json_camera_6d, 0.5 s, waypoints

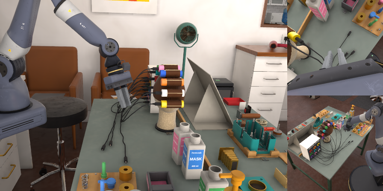R -70 33 1037, 28 95 8, -58 24 -78, 19. Base. Camera 545, 4 -95 -32
{"arm": {"position": [-0.070, 0.033, 1.037], "rotation": [0.760, -0.172, -0.626, -0.584, 0.242, -0.775], "gripper": 0.019}, "base": [0.000, 0.000, 0.000]}

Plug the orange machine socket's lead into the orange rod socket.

{"arm": {"position": [-0.150, 0.135, 1.032], "rotation": [0.337, -0.081, -0.938, -0.936, 0.082, -0.343], "gripper": 0.019}, "base": [0.000, 0.000, 0.000]}
